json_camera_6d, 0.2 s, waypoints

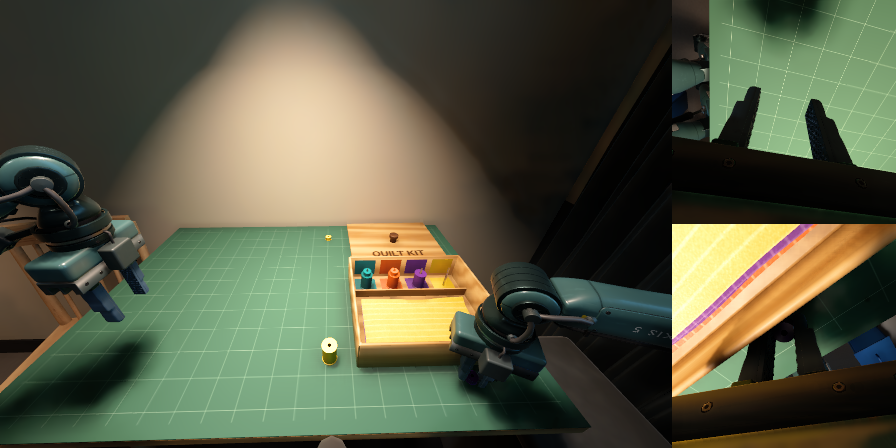R 241 267 396, 0 86 52, 91 21 -35, 19. L -340 124 365, 0 86 51, -3 -51 86, 44. Base. Head -1 31. Camera 1260, 0 -86 -52
{"right": {"position": [0.241, 0.267, 0.396], "rotation": [0.408, -0.472, 0.782, 0.913, 0.207, -0.351], "gripper": 0.019}, "left": {"position": [-0.340, 0.124, 0.365], "rotation": [-1.000, 0.011, -0.025, -0.027, -0.508, 0.861], "gripper": 0.044}, "base": [0.000, 0.000, 0.000], "head": [-0.015, 0.542]}

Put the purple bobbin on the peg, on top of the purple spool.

{"right": {"position": [0.241, 0.247, 0.384], "rotation": [0.408, -0.472, 0.781, 0.913, 0.207, -0.352], "gripper": 0.016}, "left": {"position": [-0.340, 0.124, 0.365], "rotation": [-1.000, 0.011, -0.025, -0.027, -0.508, 0.861], "gripper": 0.044}, "base": [0.000, 0.000, 0.000], "head": [-0.015, 0.542]}
